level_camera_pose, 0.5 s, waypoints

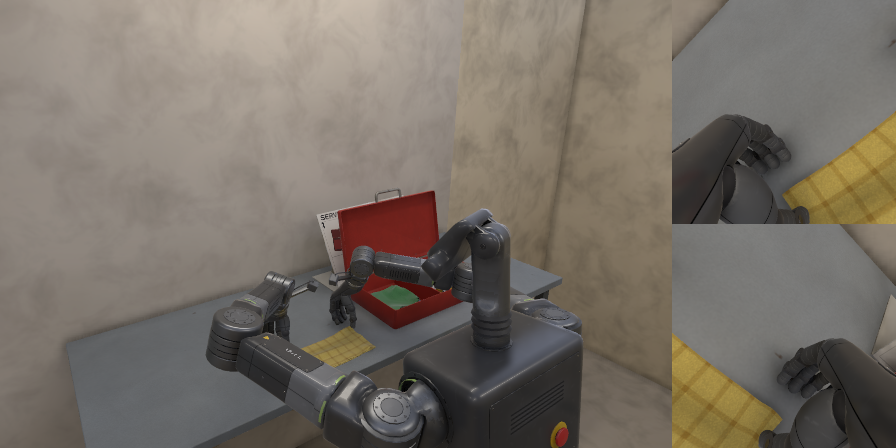R 20 755 1211, 14 97 -20, -64 25 72, 48, tips 15 15 124, 21 79 125, 4 78 125, -13 79 121, -28 81 109. L -158 755 1089, 14 97 -20, 45 -25 -86, 49, tips 15 -15 124, 21 -78 125, 4 -79 126, -12 -79 122, -28 -80 109. Base. Camera 782, 0 34 94, 100 1 0
R505689553514597480436525572048t500500500i500500500m500500500r500500500l500500500 L460689522514597480545475414049t500500500i500500500m500500500r500500500l500500500 B500500500

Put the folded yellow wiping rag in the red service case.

R505680552514597480436525572048 L460680523513597480540477412048t500501500i500499501
